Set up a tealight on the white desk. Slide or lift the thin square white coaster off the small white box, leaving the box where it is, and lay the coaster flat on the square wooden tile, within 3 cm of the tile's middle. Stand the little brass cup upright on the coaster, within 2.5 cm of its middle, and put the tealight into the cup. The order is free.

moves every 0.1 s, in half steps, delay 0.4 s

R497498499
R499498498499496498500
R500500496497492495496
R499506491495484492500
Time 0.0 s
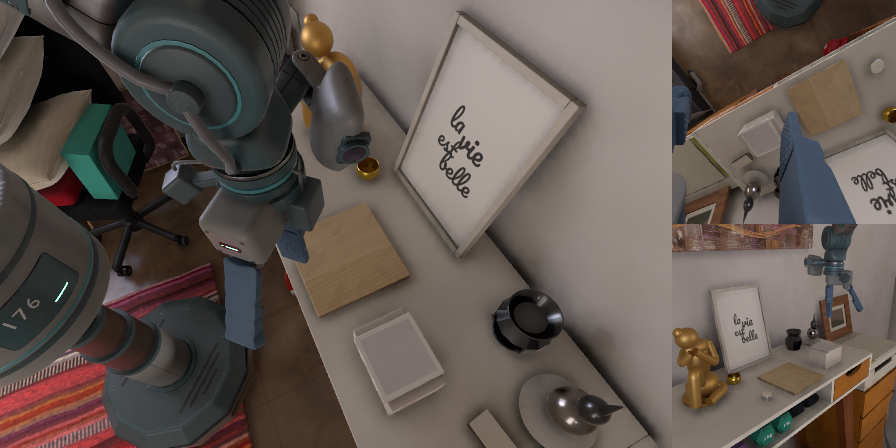C557 R486591296501600500535500594090e405475304

R500512488490476488497
R502516485488470484500
R505516485486466483496
R504514483486464483500
R504514483485464484497
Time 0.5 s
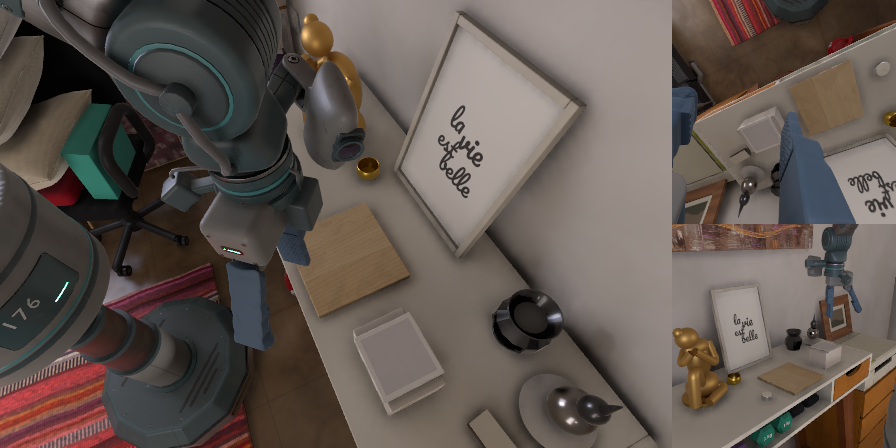C557 R486592296504600498530501595086e404474304

R504516483486466485500
R505518485488466484496
R505516485488464484500
R504516483488464484497
R505516485488464484500
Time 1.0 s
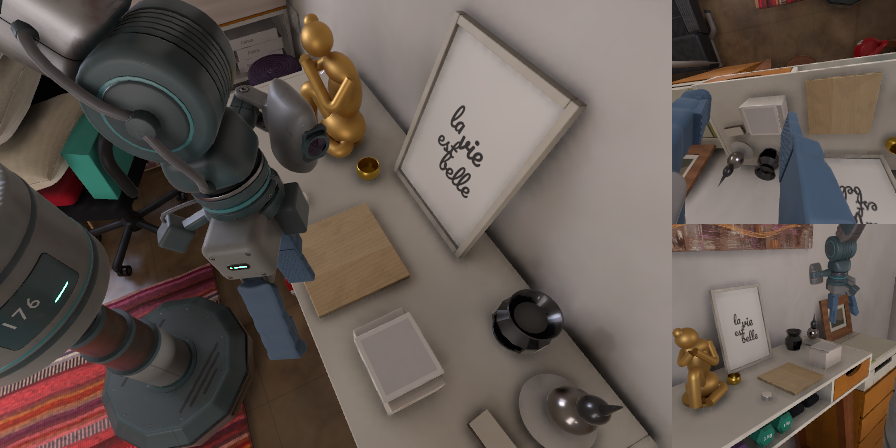C557 R488596292519598490501510599076e402472305

R505518485489464486496
R503516486489464486500
R503518486488466484496
R503518486489466483500
R504518488489466483500
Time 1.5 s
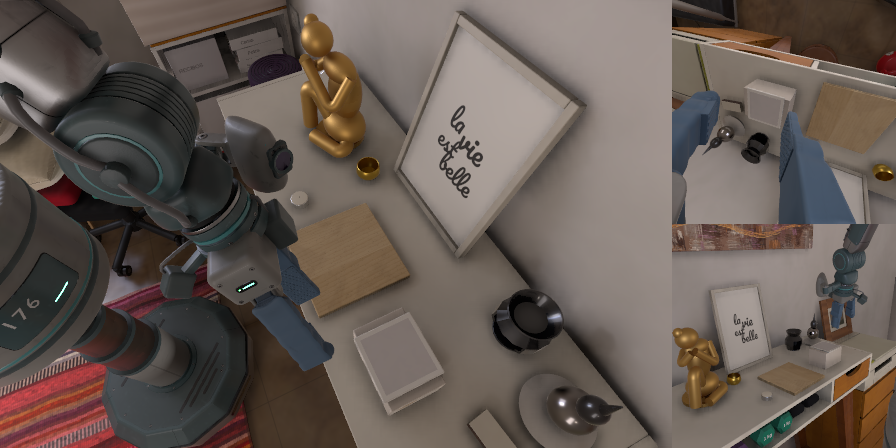C557 R490601288537592488470525592066e401472304

R505516485488466484496
R503518486486466483500
R505518485485468481496
R503520486487468480500
R505518485487468480496
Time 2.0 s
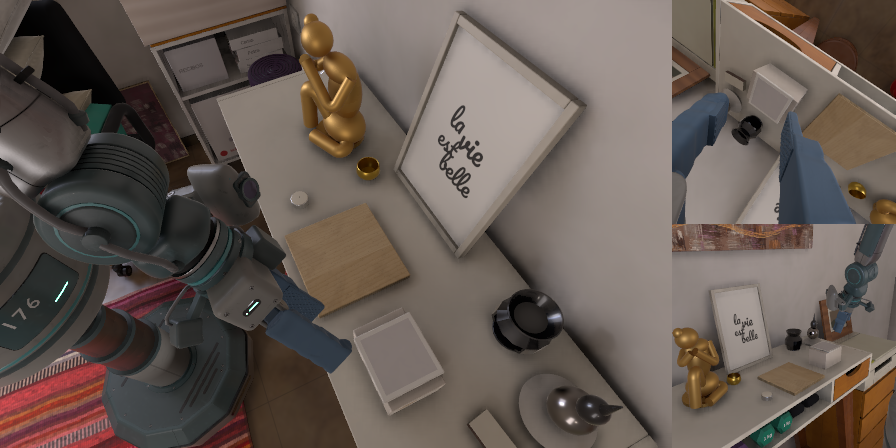C557 R491606284552585493448539576058e403474300

R505520485487468480500
R505520485488468477495
R505520485489468476500
R505518485491470475496
R506518487490472473500
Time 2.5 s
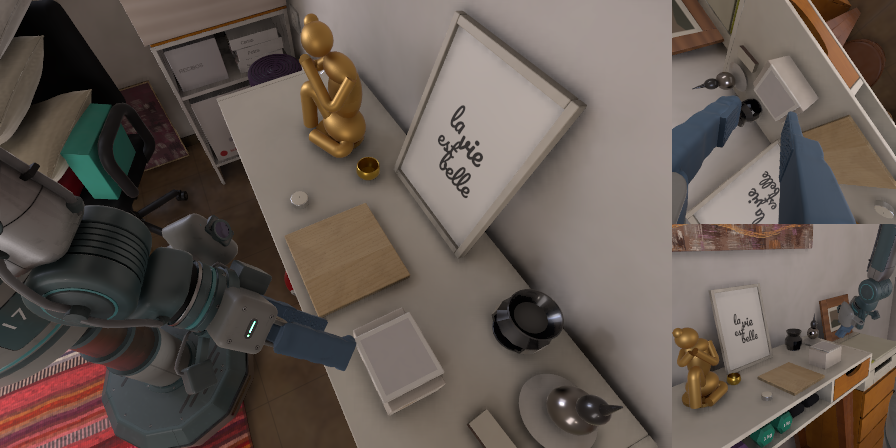C557 R493612280567574500437557553049e407478293

R504518488491472470496
R504520488491472470500
R505518485492474469496
R503518486491476468500
R503516486492478465496
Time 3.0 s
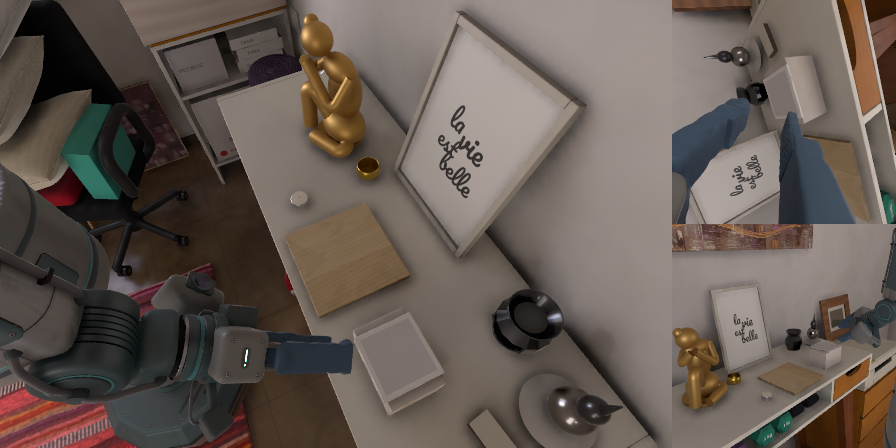C557 R495617277580559513440574530037e413488282

R502516489492480465500
R504514488492480465496
R504512491492482465500
R502512489492484465497
R502512492492486465500
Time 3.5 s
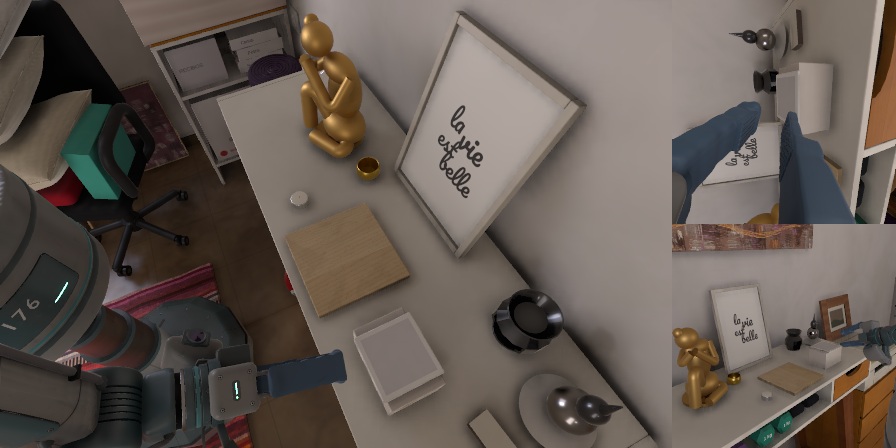C557 R496622273589537527459590512028e418504268

R502508492492488469500
R500506496495492477500
R499500498496496486500
hold
hold
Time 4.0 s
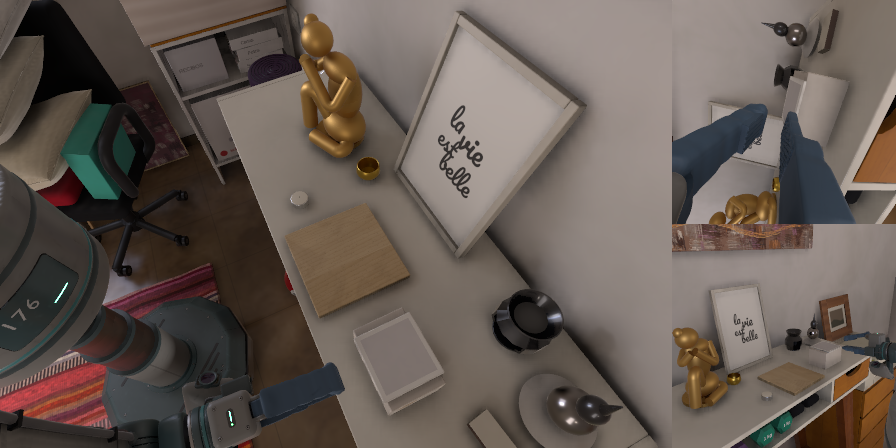C557 R497626270592514538484599501021e421524256

R499498503500500500500
hold
R499500503
R503504505
R510512508501498497500
R519520511501498494500
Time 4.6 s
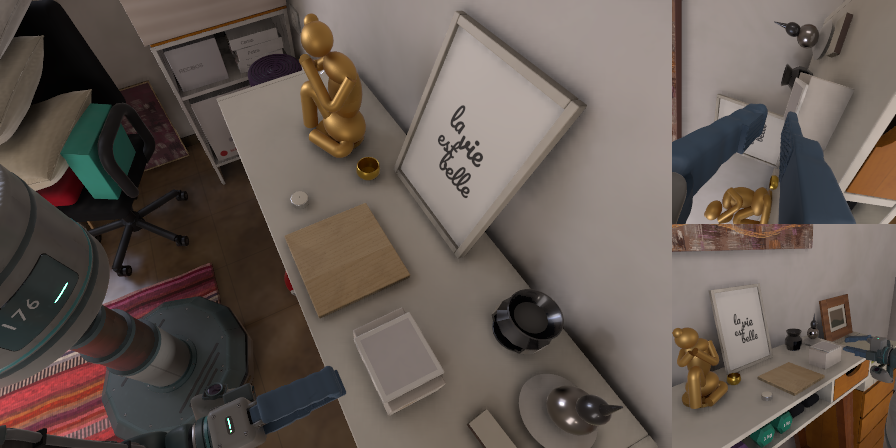C557 R498627269591505541495600498021e422531254

R525528513503498493500
R527526516504500495500
R524520515502500496500
R520510513
R514502508
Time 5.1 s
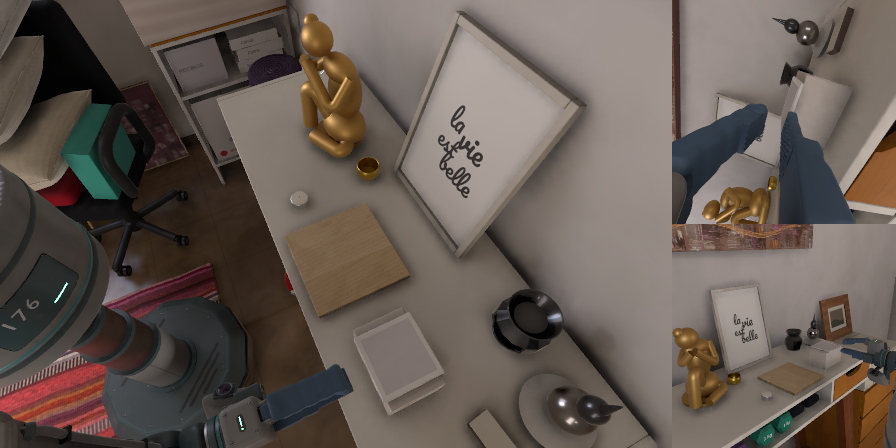C557 R500630271591503542498600499021e423535255

R512496507
R509496506
R506494506
R502492503
R498490501
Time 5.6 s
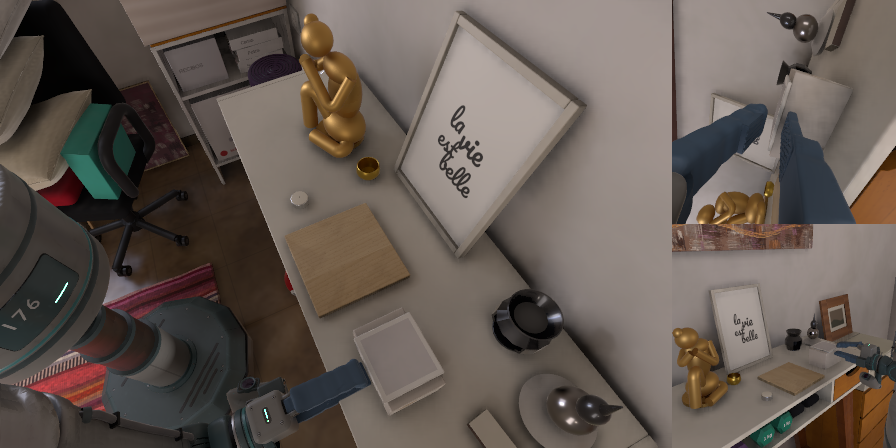C557 R506634273591500542500600500021e427542258

R496490500
R493492500
R489494498
R482496495
R477496491
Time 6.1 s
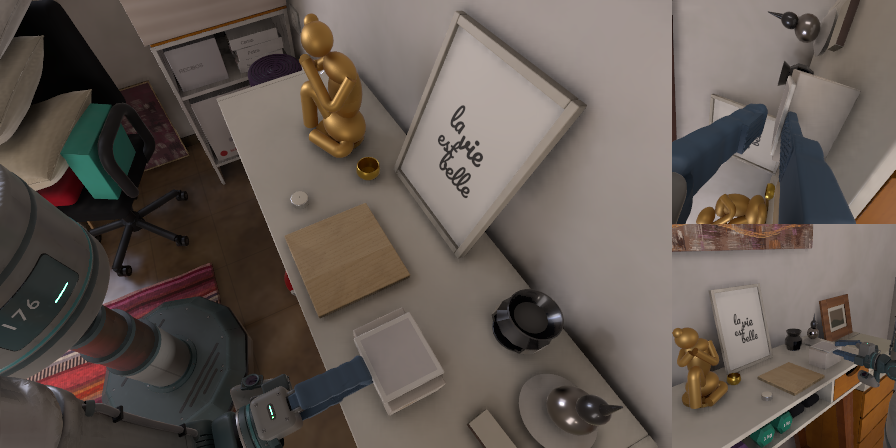C557 R507633274591500542500600500021e427541259

R475498490
R476498492
R481500493
R488502496
R493506500
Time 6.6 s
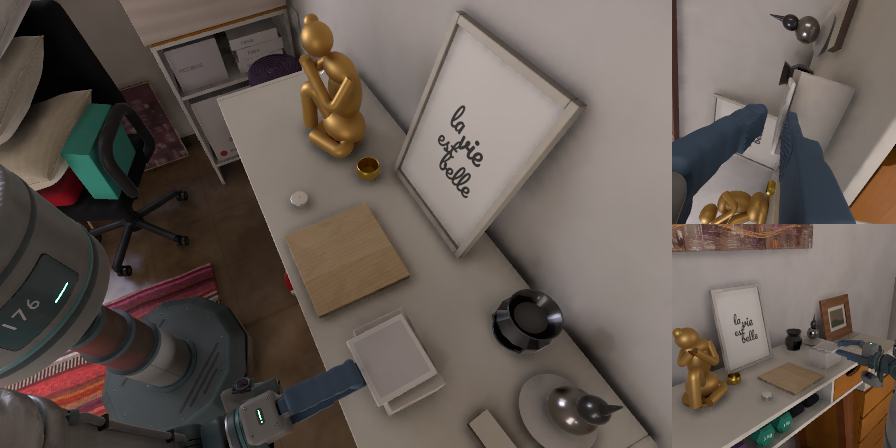C557 R504632272591500542500600500021e426540257

R498506501
R506504506
R513500509
R517496513
R520496513
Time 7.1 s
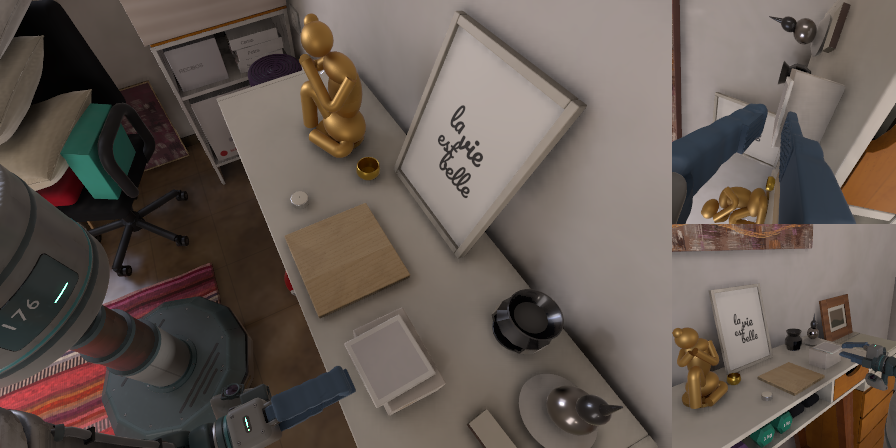C557 R500634271591500542500600500021e424541254

R519494511
R514494508
R508492505
R502492503
hold
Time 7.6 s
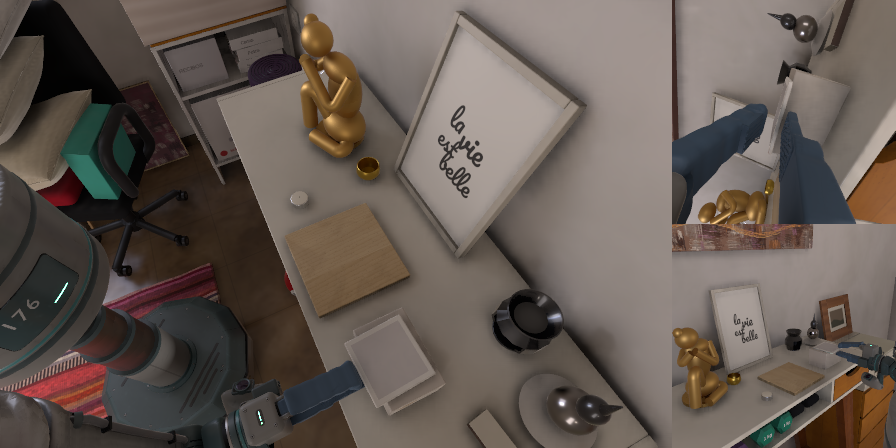C557 R505634273591500542500600500021e426542257

hold
R498498501500500500479
hold
hold
hold
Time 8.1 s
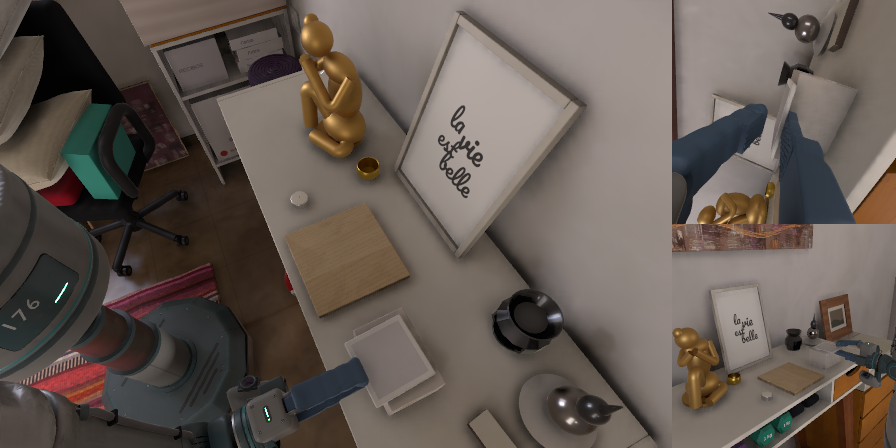C557 R506633273591500542500600500021e427541258

hold
hold
hold
R497496502
R496494505
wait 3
